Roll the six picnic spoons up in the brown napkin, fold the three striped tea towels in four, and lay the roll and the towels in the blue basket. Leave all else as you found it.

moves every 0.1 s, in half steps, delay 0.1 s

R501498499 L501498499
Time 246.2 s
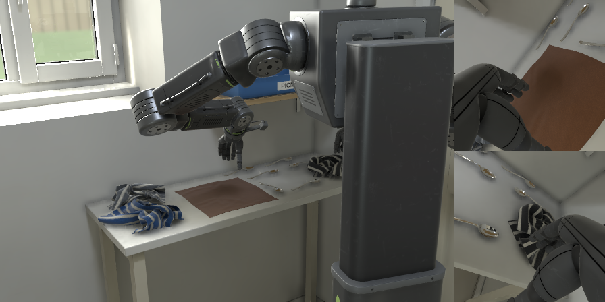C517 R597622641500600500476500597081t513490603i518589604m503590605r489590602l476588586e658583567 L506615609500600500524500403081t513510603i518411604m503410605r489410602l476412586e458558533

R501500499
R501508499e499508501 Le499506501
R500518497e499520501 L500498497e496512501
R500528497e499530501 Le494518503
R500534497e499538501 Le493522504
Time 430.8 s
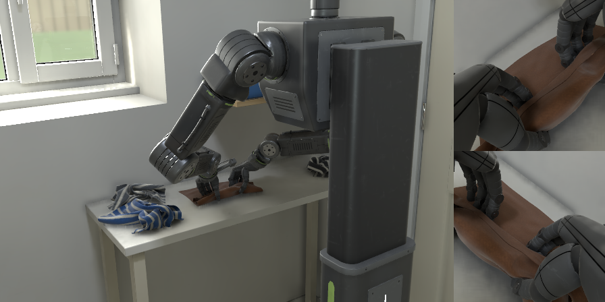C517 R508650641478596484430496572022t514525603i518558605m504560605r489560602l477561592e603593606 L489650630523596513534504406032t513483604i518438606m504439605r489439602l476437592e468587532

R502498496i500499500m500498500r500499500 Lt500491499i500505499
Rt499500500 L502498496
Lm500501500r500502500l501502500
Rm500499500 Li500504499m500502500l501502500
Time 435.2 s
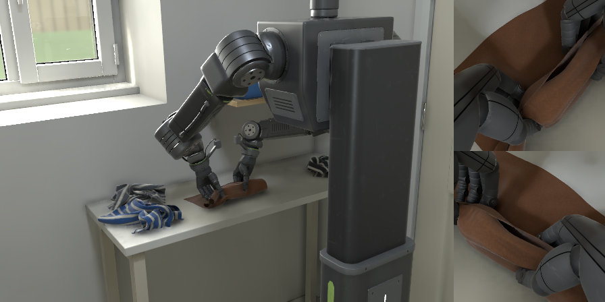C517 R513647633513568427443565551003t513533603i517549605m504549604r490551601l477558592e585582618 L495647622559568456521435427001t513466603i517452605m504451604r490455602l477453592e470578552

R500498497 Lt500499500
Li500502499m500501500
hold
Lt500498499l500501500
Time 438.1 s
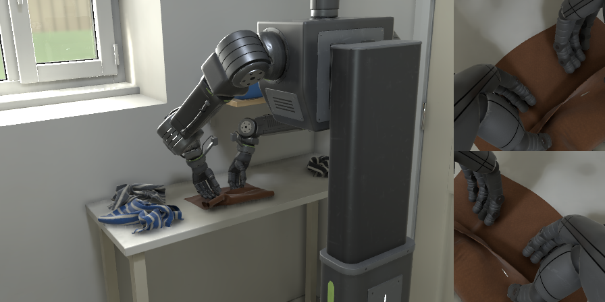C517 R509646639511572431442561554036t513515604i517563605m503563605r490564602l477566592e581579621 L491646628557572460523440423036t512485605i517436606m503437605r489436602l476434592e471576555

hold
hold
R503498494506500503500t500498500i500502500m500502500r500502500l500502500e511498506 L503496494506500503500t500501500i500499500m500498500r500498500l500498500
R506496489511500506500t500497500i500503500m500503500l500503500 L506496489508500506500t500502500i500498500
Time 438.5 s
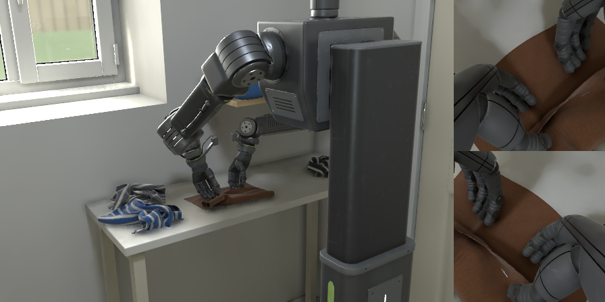C517 R509646639511572432442560554036t513515604i517563605m503564605r490564602l477566592e581579621 L491646628556572460523440423036t512485605i517436606m503436605r489436602l476434592e471576555

R509494486514500509500t500492500i500508500m500508500r500507500l501505500 L508494485513500507500t500508500i500493500m500492500r500492500l501493500
R512494483514500509500t500498500i500502500m500502500r500502500l500502500 L509494483514498509500t500502500i500498500m500498500r500498500l501499500
R510494485514500509500t500494500i500506500m500506500r500506500l500506500 L509494483514498509500t500506500i500495500m500494500r500494500l500495500
R509496483514500509500t500498500i500502500m500502500r500502500l500503500 L510494485514500509500t500502500i500498500m500498500r500498500l500498500
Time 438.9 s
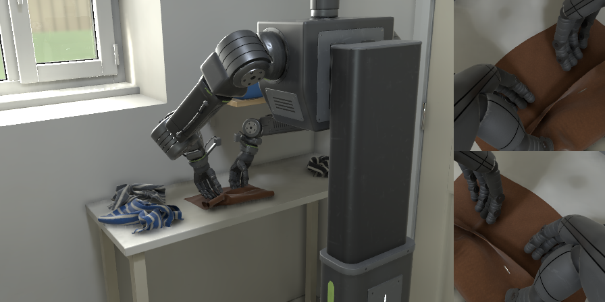C517 R510645637507578438439553559046t513510604i517569605m503569605r490569602l477570592e588580622 L492646626553578466526447419046t512490605i517432606m503431605r489431602l477430592e468578550

R509496486514500509500t500492500i500507500m500507500r500507500l500504500 L510494485514500509500t500508500i500492500m500493500r500493500l500493499e481502471
R510498485514500509500t500498500i500501500m500501500r500502500l500501500 L510496485517500509500t500502500i500498500m500498500r500498500l500498500
R510498485515500510500t500494500i500506500m500506500r500506500l500505498 L508498485517500509500t500507500i500494500m500494500r500494500l500495498
R509500483518500510500t500498500i500502500m500502500r500502500l500503499 L509500486518500510500t500504500
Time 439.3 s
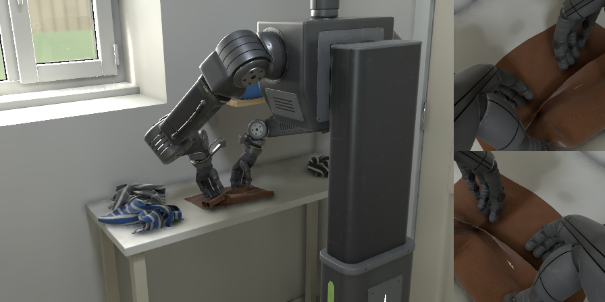C517 R512645635503583445436544563056t513505604i517574605m503574605r490574602l477575592e594582621 L493645624548583473529456415056t512495605i517426606m503426605r489426602l477424591e464579544

R508502485519500512500t500493500i500507500m500508500r500507500l500507497 L509502486519500512500t500509500i500491500m500491500r500491500l500493497
R507504487521500513500t500498500i500502500m500502500r500502500l500502499 L510504485521500513500t500504500i500496500m500496500r500496500l500495498
R509508486521500513500t500493500i500507500m500507500r500507500l500505498 L509506486522500512500t500506500i500494500m500494500r500494500l500494497
R509508486522500515500t500497500i500503500m500502500r500503500l500501500 L509508486522500512500t500504500m500496500r500496500l500495498
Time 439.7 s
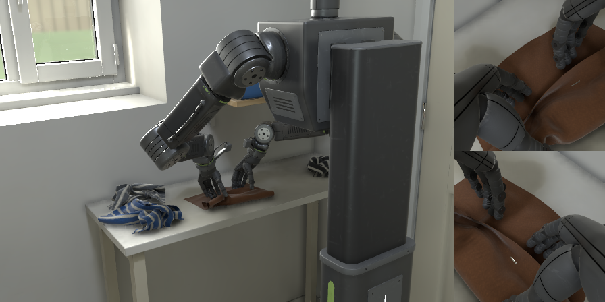C517 R513646634497589455433532568067t512500604i518579605m503579605r490580602l477580589e601584619 L494646622542589483532468411071t512503605i517419606m503419605r489418603l477419589e463580538

R509508486522500515500t500493500i500506500m500506500r500506500l500504498 L507508487522500512500t500505499i500496499m500495500r500495500l499495498
R509508486522500515500t500497500i500502500m500503500r500503500 L509508486521500513500i500498499m500496500
R507508487521500513500t500495499i500504499m500505500r500505500l500504498 L509508486522500515500t501502499i500497499r500497500l499497498
R507508487521500513500t500498500i500501500r500502500 L509508486522500515500t501503499i500495498m500497499r500497500l500497499
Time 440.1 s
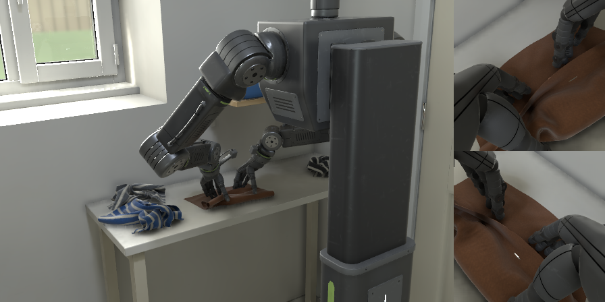C517 R514648632489594467431517571079t512493604i518585606m503585605r489586603l477583589e607586616 L495648620535594495534483407080t512508604i517416606m503413605r489413603l476415587e463583532

R507510487521500513500t500497499i500505498m500504500r500504500l499505497 L507510487524500513500m500497500
R509510486521500513500 L507508487522500512500m500498500
R506506489517500509500i500503499l500502499 L507506490t500501500
L504502493507500504500
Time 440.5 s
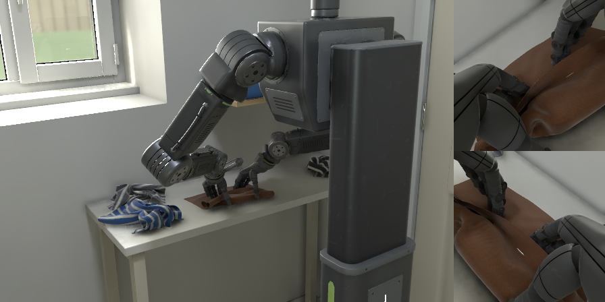C517 R515649630481596479431502572081t512490603i518588604m503589605r489590602l477586587e611589611 L496649619527596508534498406081t513510603i517415605m503410605r489410603l477414587e465587526

hold
hold
L500500500
hold
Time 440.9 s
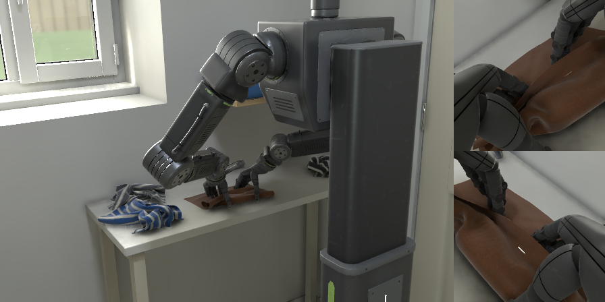C517 R515650630481596481431500572081t512490603i518590604m503589605r489590602l476588586e612590609 L496650618526596509534500406081t513510603i517415605m503410605r489410603l477414587e466588524

R504500493499500501500 L503500494
R507500490 L506502489
R510500488 L509502486
R510500485 L510500485
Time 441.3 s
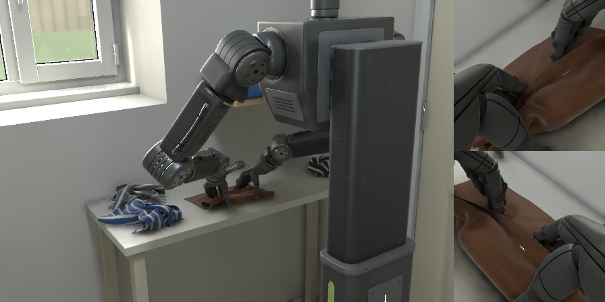C517 R515650629480596481431500572081t512490603i518589604m503589605r489590602l476588586e613590609 L497650618526596509534500406081t513510603i517415605m503410605r489410603l477414587e466588524

R510500485 L510500485
R509500483 L509500483
R509500483 L509500483
R509500483 L510498485
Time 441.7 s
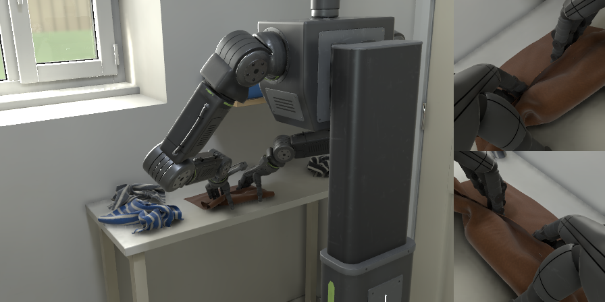C517 R517650627480596481431500572081t512490603i518589604m503589605r489590602l476588586e615591608 L498650615526596509534500406081t513510603i517415605m503410605r489410603l477414587e466588522

R510498485 L510498485i500495499e496498493
R510498485 L510500485
R510498485 L510500485
R510500485 L510500485i500499500
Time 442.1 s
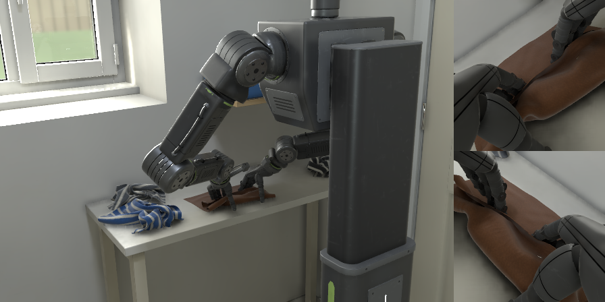C517 R519650624480596481431500572081t512490603i518589604m503589605r489590602l476588586e617591607 L500650613526596509534500406081t513510603i517411604m503410605r489410603l477414587e466589520

R509498483 L509498483
R509500483 L509498483i500501501
R509500483 L509498483
R510500485 L510500485
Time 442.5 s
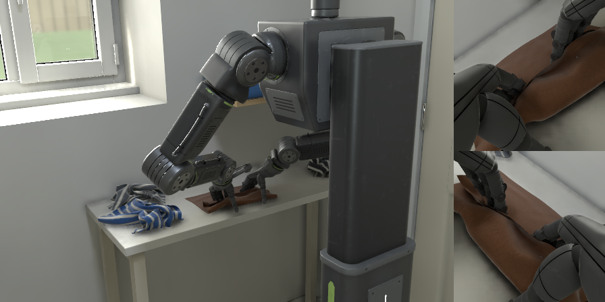C517 R520650622480596481431500572081t512490603i518589604m503589605r489590602l476588585e618591605 L502650610526596509534500406081t513510603i517411604m503410605r489410603l477414587e466589518

R510498485 L510500485
R510498485e508496503 L509500486
Re506496503 L506498489
hold
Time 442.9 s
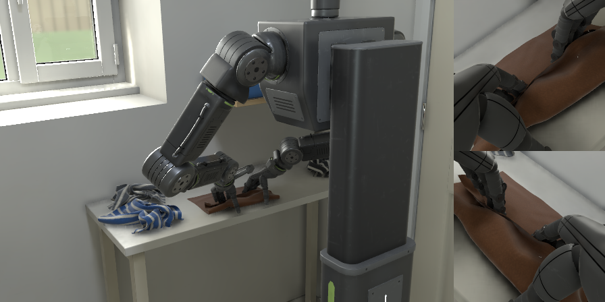C517 R522650619480596481431500572081t512490603i518589604m503589605r489590602l476588585e620591604 L503650608526596509534500406081t513510603i517412605m503410605r489410603l477414587e467589516

hold
hold
R500500500t500502501i500498501m500498500r500497500l500497502 L500500500501500501500t500498500i500501500m500503500r500502500l499500500
R499500501t500504501i500497501 L500500503t500496501i500503501m500502500r500507500l500503502
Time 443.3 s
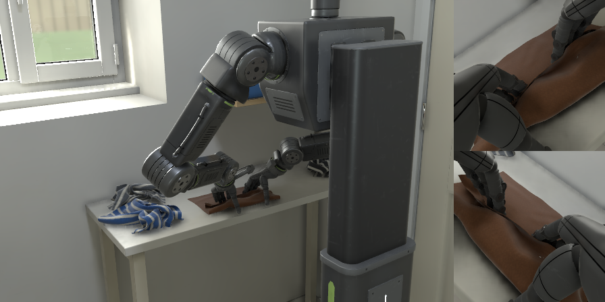C517 R522650619480596481431500572081t512490603i518589604m503589605r489590602l476588585e620591604 L503650608526596509534500406081t513510603i517412605m503410605r489410603l477414587e467589516

R497500503t500507502i500499500m501500500r500495500l500499500 L500500503t500499500i500502500m500502500r500501500l500501501
R497498503t500510502i500498501m500499500l500499500 L498498504t500496501i501502500m500505500r500503499l500502501
R497498503t500510502i500498501 L498498504r500502500
R497500503501500501500t500507501i500497501m500498500r500498500l500498501 L498498504503500500500t500494501i500500499m500505500r500504500l500503501
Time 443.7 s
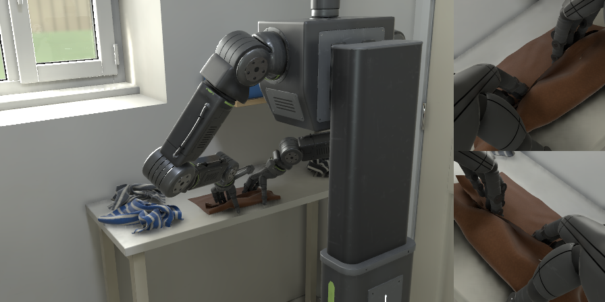C517 R521650620480596481431500572076t512498606i518587605m504588605r489585603l477584588e620591605 L503650608526596510534500406077t513506604i517419607m503415605r489415602l477417588e467589516

R498500504 L498500504i500498499m500504500r500504500
R498500504 L497500503t500496500i500500498m500505500r500504500l500502501
R498500504t500502500r500499500 L497500503i500495499m501500500l500499500
R497500503i500501500m500499500 L497498503501500501500t500496500m500501500r500502500l500499500
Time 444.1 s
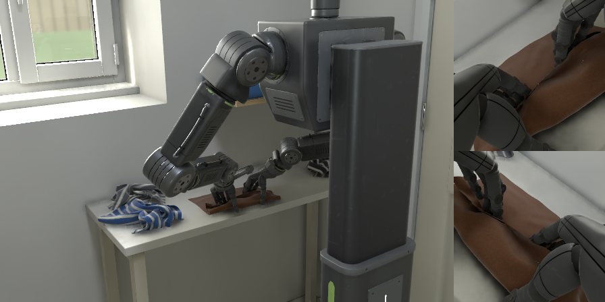C517 R521650621479596481431499572068t512503606i517582606m504586605r489583602l477582589e620591605 L502650609526596511534501406068t513501605i517421607m503420605r489420602l477422590e467590516

R497498503503500500500t501504500i500499500 L498498504t500499500i500498499m500502500l500502501
R497498503t501505500m500498500l499501500 L498498504t500496500i500507499m500505500r500504500l500504501
R497498503t500505499i500498500m500498500r500499500l499500500 L498500504i500509499m500505500r500505500l500504501
R498500504t500504499i500498500m500497500r500498500l500499500 L497500503501500501500i500510500m500505500l500504501
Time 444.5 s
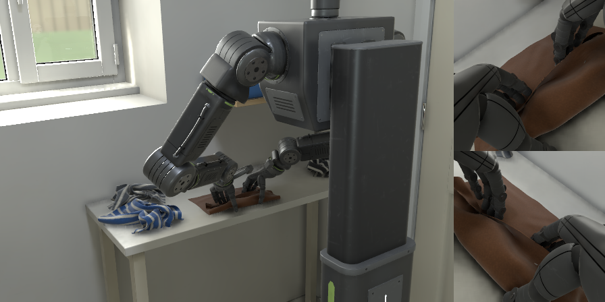C517 R520650621479596482430498572062t513508606i517581606m504585605r489583602l477582589e619591605 L502650610525596511534502406063t513498605i517422606m504423605r489423602l477424591e467590517

R498500504t500504499i500497500m500497500r500497500l500501500 L497500503t499497500i500505500m500505500r500505500
R498500504501500501500t500505499i500496500m500495500r500495500l500501500 L498498504t500497500i500505500m500505500r500505500l500504500
R497500503t500506499i500495500m500494500r500494500l500495502 L498498504t500497500i500504500m500505500r500505500
R497500503t500506499i500494500m500493500r500493500l500501499 L498498504503500500500t500497500i500505500m500505500r500505500l500504500
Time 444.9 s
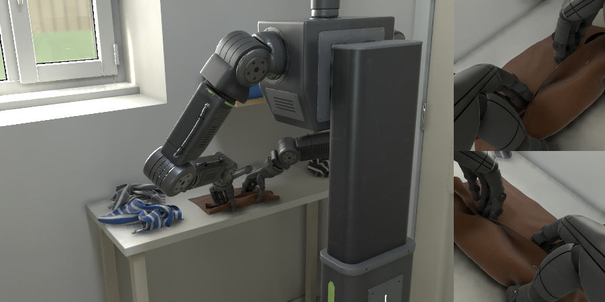C517 R520650622479596483430498572053t513513605i517577607m504580605r490579602l477583589e618591605 L501650611524596512534503406052t513494605i517430605m504429605r489429602l477429592e467590517

R497500503t500506499i500494499m500493500r500493500l500499500 L497498503t500497500i500504500m500504500r500504500
R498498504t500506499i500494499m500494500r500494500l500499500 L497500503t500496500i500504500m500505500r500505500l500504500
R498498504t500506499i500494499m500494500r500494500 L497500503r500503500
Rt500507498i500494499m500494499r500493500 Lt500496500i500504500m500504500r500504500l500504500
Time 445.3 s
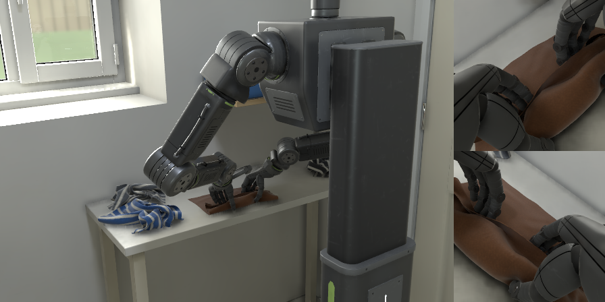C517 R519650623479596483430498572039t513519604i517569606m504572605r490571602l478576591e618591606 L501650612524596513534504406043t513490605i517435605m504435605r489435602l477433592e467590518

R499500501t500507498i500494499m500494499r500494500l499500500 L500498503t500496500
R499500501t500507499i500494500m500495500r500495500 Lt500495500i500504500m500503500r500503500l500503500
Rt500506499i500495500m500496500r500495500 L499498501t500495500
R499500501i500495500m500497500 Lt500495500i500503500m500503500r500503500l500503500
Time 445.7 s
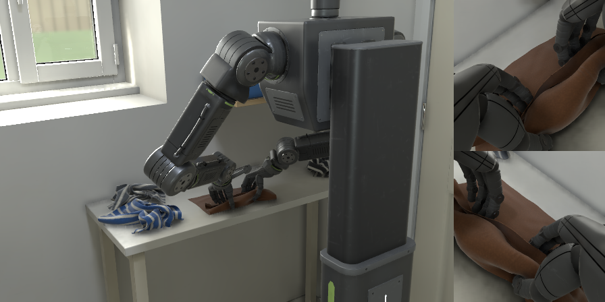C517 R519650624479596483430497572026t513526603i517564605m504565605r490564602l478573592e617591606 L500650613524596513534504406034t513486605i517439605m504439605r489438602l477437592e467590518

Rt500505499i500495499m500496500r500495500 L499500501t500498500i500501500m499500500r500503500l500503500
Ri500495499 Lt500495499i500503500m500502500r500507500l500507500
R500500500t501504499r500496500 Lt500490498i500506499m500503499r500507500
Rt501504500i500496500m500498500r500496500 Lt501487497i500507498m500504499l500505500
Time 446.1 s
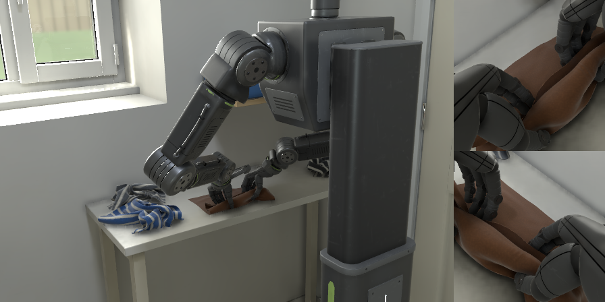C517 R518650624479596483430497572019t513529602i517560605m504561605r490560602l477573592e617591606 L500650613524596513534504406027t513481604i517442605m503441605r489443602l477442592e467589519

Rm500498500 Lt500494499i500504499r500503500l500503500
Rt500504499i500496499 Lt500501500r500503500l500503500
Rt500503499i500496499m500498499r499497500 Li500500501
Rt500501500i500497500m500499500 Lm500501501
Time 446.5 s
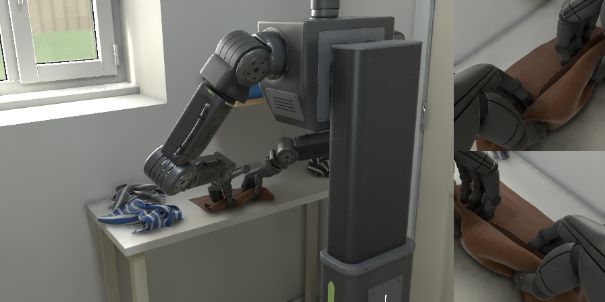C517 R518650624479596483430497572016t513531603i517559605m504559605r490558603l477573592e617591606 L500650613524596513534504406016t513474603i517446604m503444604r490448602l477447592e467589519

Rt500499501i500498500 Lt500501501l500501500
Rt500497501i500499500m500501501 Lt500501501r500501500
Rr500497500 Lm500501500r500502500l500502500
Rt500503499i500497499m500499500 Lt500497500i500502500m500502500
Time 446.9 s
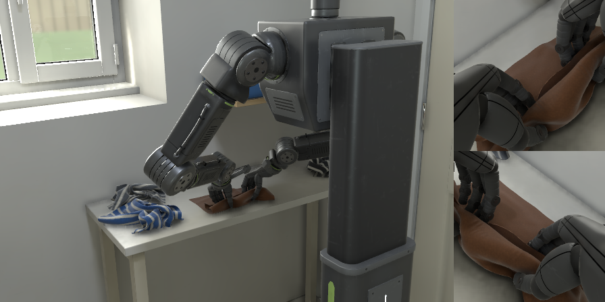C517 R518650624479596483430497572018t513528604i517559605m504559605r489556603l477574592e617591606 L500650613524596513534504406018t513476604i517446605m503445605r490449602l477448592e467589519

Rt501508498i500494499m500497499 Lt500496499i500503499r500502500l500502500
Rt501509497 Lt500496499m500502499
Lt500497499i500502499m500502499r500502500l500502500
Li500502500l500501500
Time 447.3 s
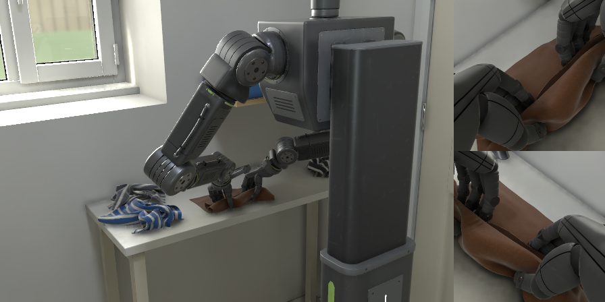C517 R518650624479596483430497572013t513531603i518557605m504556604r489555603l477574592e617591606 L500650613524596513534504406013t513473603i517449604m503447605r490451602l477450592e467589519

Lm500501500
R501500499
hold
hold
